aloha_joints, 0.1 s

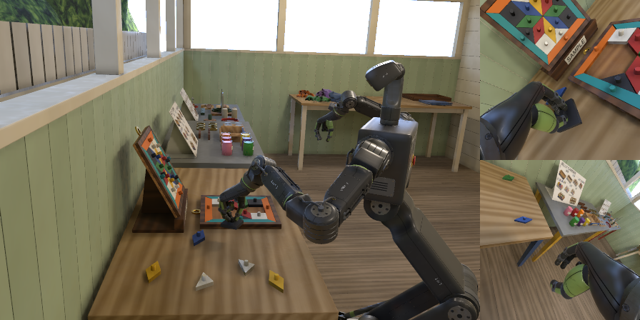R joints 114 98 -87 133 75 -89 53, 347 -407 226, 1 1 -100, 93 -36 1, 31, tips 15 24 124, 24 70 125, 6 70 125, -10 40 66, -22 39 59. L joints 21 67 -17 123 49 -78 45, 444 346 84, 0 -1 -100, -99 -13 0, 5, tips 15 -35 124, 24 -55 125, 6 -56 126, -10 -42 57, -22 -42 51. Torso joints 361. Base. Camera -148 1552 666, 41 -87 -27, -90 -44 3
[0.363, 1.173, -0.299, 2.142, 0.852, -1.369, 0.785, 0.06, 0.015, -0.035, 0.124, 0.024, -0.055, 0.125, 0.006, -0.056, 0.126, -0.010, -0.042, 0.057, -0.022, -0.042, 0.051, 1.986, 1.711, -1.527, 2.319, 1.310, -1.560, 0.927, 0.32, 0.015, 0.024, 0.124, 0.024, 0.070, 0.125, 0.006, 0.070, 0.125, -0.010, 0.040, 0.066, -0.022, 0.039, 0.059, 0.361, 0.000, 0.000, 0.000]

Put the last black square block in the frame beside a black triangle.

[0.574, 0.943, -0.462, 2.094, 0.643, -1.614, 0.926, 0.00, 0.015, -0.045, 0.121, 0.023, -0.050, 0.124, 0.006, -0.050, 0.122, -0.010, -0.043, 0.056, -0.021, -0.041, 0.051, 1.986, 1.712, -1.527, 2.319, 1.310, -1.559, 0.927, 0.33, 0.015, 0.023, 0.124, 0.024, 0.070, 0.125, 0.007, 0.070, 0.125, -0.010, 0.040, 0.066, -0.021, 0.039, 0.059, 0.361, 0.000, 0.000, 0.000]
